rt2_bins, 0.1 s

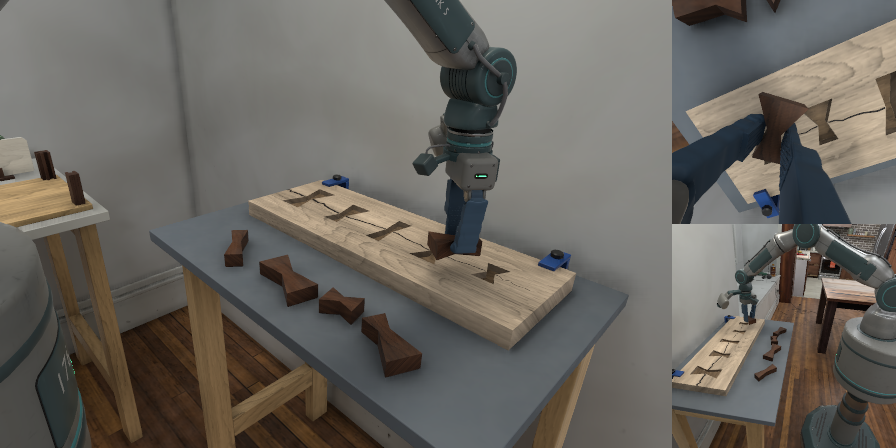R 717 17 91, 1 -1 -100, 39 92 0, 24. Base. Camera 248 -459 405, 43 80 -41, 89 -46 2

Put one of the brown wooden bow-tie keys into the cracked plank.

0 133 140 126 128 128 154 255 128 128 128
